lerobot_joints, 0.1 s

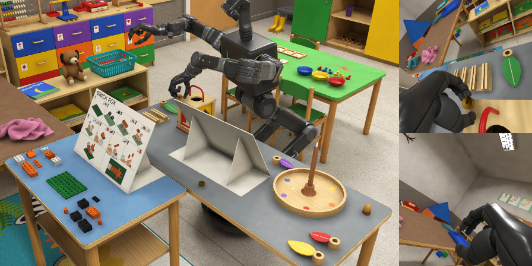R joints 138 85 -111 137 21 -70 79, 514 -374 1071, 73 -22 -64, 61 -19 77, 26, tips 15 26 124, 24 67 126, 6 67 126, -10 41 66, -21 40 60. L joints 124 37 -104 123 79 -53 49, 440 29 906, 0 1 -100, -72 69 1, 28, tips 15 -25 124, 24 -68 125, 7 -68 125, -10 -41 65, -22 -39 58. Torso joints 171. Base. Camera 1268 1744 1812, -41 -76 -51, -88 47 2
{"right_j1.pos": 137.8, "right_j2.pos": 85.0, "right_j3.pos": -110.5, "right_j4.pos": 136.6, "right_j5.pos": 21.0, "right_j6.pos": -70.0, "right_j7.pos": 79.3, "right_grip.pos": 27, "right_thumb_x.pos": 14.8, "right_thumb_y.pos": 26.3, "right_thumb_z.pos": 124.4, "right_index_x.pos": 23.5, "right_index_y.pos": 67.1, "right_index_z.pos": 125.5, "right_middle_x.pos": 5.8, "right_middle_y.pos": 66.8, "right_middle_z.pos": 125.6, "right_ring_x.pos": -10.1, "right_ring_y.pos": 40.6, "right_ring_z.pos": 66.0, "right_little_x.pos": -21.2, "right_little_y.pos": 39.5, "right_little_z.pos": 59.8, "left_j1.pos": 124.3, "left_j2.pos": 37.1, "left_j3.pos": -104.5, "left_j4.pos": 122.8, "left_j5.pos": 79.0, "left_j6.pos": -53.3, "left_j7.pos": 49.1, "left_grip.pos": 29, "left_thumb_x.pos": 14.9, "left_thumb_y.pos": -25.1, "left_thumb_z.pos": 124.1, "left_index_x.pos": 23.8, "left_index_y.pos": -68.2, "left_index_z.pos": 125.1, "left_middle_x.pos": 6.5, "left_middle_y.pos": -68.1, "left_middle_z.pos": 125.3, "left_ring_x.pos": -9.7, "left_ring_y.pos": -40.5, "left_ring_z.pos": 64.8, "left_little_x.pos": -21.6, "left_little_y.pos": -39.5, "left_little_z.pos": 58.4, "t1.pos": 171.4, "forward.pos": 0.0, "left.pos": 0.0, "turn_left.pos": 0.0}

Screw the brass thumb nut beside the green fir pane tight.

{"right_j1.pos": 137.7, "right_j2.pos": 85.0, "right_j3.pos": -110.5, "right_j4.pos": 136.5, "right_j5.pos": 21.0, "right_j6.pos": -69.9, "right_j7.pos": 79.3, "right_grip.pos": 27, "right_thumb_x.pos": 15.0, "right_thumb_y.pos": 26.0, "right_thumb_z.pos": 124.6, "right_index_x.pos": 23.5, "right_index_y.pos": 67.1, "right_index_z.pos": 126.0, "right_middle_x.pos": 5.8, "right_middle_y.pos": 66.9, "right_middle_z.pos": 125.5, "right_ring_x.pos": -10.1, "right_ring_y.pos": 40.6, "right_ring_z.pos": 65.9, "right_little_x.pos": -21.8, "right_little_y.pos": 39.3, "right_little_z.pos": 59.1, "left_j1.pos": 126.7, "left_j2.pos": 30.8, "left_j3.pos": -105.1, "left_j4.pos": 125.4, "left_j5.pos": 70.5, "left_j6.pos": -66.8, "left_j7.pos": 81.0, "left_grip.pos": 29, "left_thumb_x.pos": 14.4, "left_thumb_y.pos": -25.4, "left_thumb_z.pos": 124.1, "left_index_x.pos": 23.9, "left_index_y.pos": -67.6, "left_index_z.pos": 125.0, "left_middle_x.pos": 6.6, "left_middle_y.pos": -68.0, "left_middle_z.pos": 125.3, "left_ring_x.pos": -9.7, "left_ring_y.pos": -40.5, "left_ring_z.pos": 65.5, "left_little_x.pos": -21.5, "left_little_y.pos": -39.6, "left_little_z.pos": 58.5, "t1.pos": 171.2, "forward.pos": 0.0, "left.pos": 0.2, "turn_left.pos": 0.0}
